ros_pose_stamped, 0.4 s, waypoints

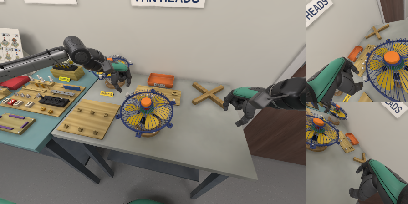R 427 -173 172, -1 0 -100, 91 42 -1, 32, tips 15 14 124, 15 79 125, 6 44 74, -10 40 66, -21 39 60. L 492 238 170, 3 -2 -100, -89 45 -3, 14, tips 15 -26 124, 15 -68 126, 7 -43 74, -10 -40 66, -22 -39 59. Base. Head 13 42. Camera 110 20 510, 68 17 -72, 22 -97 -1
right_pose: {position: {x: 0.4271, y: -0.1732, z: 0.1725}, orientation: {x: -0.538, y: -0.843, z: 0.002, w: 0.003}}
right_gripper: {position: 0.0325}
right_thumb: {thumb_x: 0.0149, thumb_y: 0.0141, thumb_z: 0.1240}
right_index: {index_x: 0.0154, index_y: 0.0795, index_z: 0.1254}
right_middle: {middle_x: 0.0064, middle_y: 0.0436, middle_z: 0.0740}
right_ring: {ring_x: -0.0097, ring_y: 0.0402, ring_z: 0.0661}
right_little: {little_x: -0.0211, little_y: 0.0387, little_z: 0.0600}
left_pose: {position: {x: 0.4922, y: 0.2384, z: 0.1698}, orientation: {x: -0.526, y: 0.850, z: -0.015, w: 0.008}}
left_gripper: {position: 0.0143}
left_thumb: {thumb_x: 0.0155, thumb_y: -0.0263, thumb_z: 0.1244}
left_index: {index_x: 0.0152, index_y: -0.0680, index_z: 0.1259}
left_middle: {middle_x: 0.0066, middle_y: -0.0432, middle_z: 0.0740}
left_ring: {ring_x: -0.0098, ring_y: -0.0400, ring_z: 0.0660}
left_little: {little_x: -0.0216, little_y: -0.0389, little_z: 0.0592}
base: {forward: 0.0000, left: 0.0000, turn_left: 0.000}
head: {pan: 0.226, tilt: 0.734}

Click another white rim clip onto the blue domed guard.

right_pose: {position: {x: 0.4271, y: -0.1741, z: 0.1724}, orientation: {x: -0.538, y: -0.843, z: 0.002, w: 0.003}}
right_thumb: {thumb_x: 0.0148, thumb_y: 0.0140, thumb_z: 0.1240}
right_index: {index_x: 0.0155, index_y: 0.0797, index_z: 0.1254}
right_middle: {middle_x: 0.0064, middle_y: 0.0432, middle_z: 0.0734}
right_ring: {ring_x: -0.0097, ring_y: 0.0398, ring_z: 0.0659}
right_little: {little_x: -0.0208, little_y: 0.0387, little_z: 0.0600}
left_pose: {position: {x: 0.5797, y: 0.2115, z: 0.1327}, orientation: {x: -0.618, y: 0.786, z: -0.005, w: 0.002}}
left_thumb: {thumb_x: 0.0153, thumb_y: -0.0269, thumb_z: 0.1244}
left_index: {index_x: 0.0154, index_y: -0.0680, index_z: 0.1259}
left_middle: {middle_x: 0.0065, middle_y: -0.0432, middle_z: 0.0741}
left_ring: {ring_x: -0.0098, ring_y: -0.0399, ring_z: 0.0660}
left_little: {little_x: -0.0208, little_y: -0.0395, little_z: 0.0594}
base: {forward: 0.0000, left: 0.0001, turn_left: 0.000}
